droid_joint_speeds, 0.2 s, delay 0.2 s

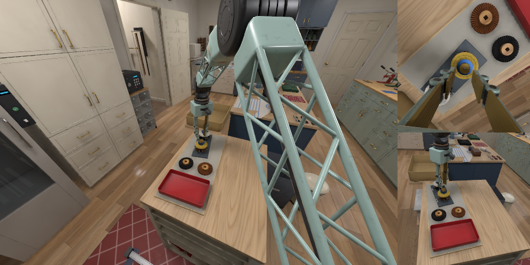R joints -35 44 82 0 54 169, 759 505 164, 0 0 -100, -72 70 0, 44. Torso joints 154. Camera 61 243 719, 75 30 -59, 37 -93 0

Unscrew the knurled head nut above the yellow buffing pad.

[-0.01, 0.03, 0.16, 0.00, -0.20, 0.01, 0.75, 0.000]
